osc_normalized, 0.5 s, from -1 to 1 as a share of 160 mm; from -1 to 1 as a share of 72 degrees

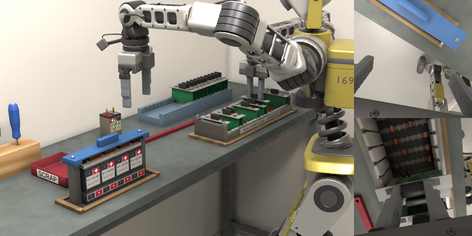R 266 -301 95, -1 -4 -100, -95 32 -1, 31. L 419 381 265, 0 0 -100, 0 -100 0, 110. Base. Camera -183 1695 687, 33 -89 -32, -94 -35 -1

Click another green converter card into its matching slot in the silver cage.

[-0.002, 0.001, -0.166, 0.000, 0.000, 0.000, 0.97, 0.000, 0.000, 0.000, 0.000, 0.000, 0.000, -1.00, 0.000, 0.000, 0.000]
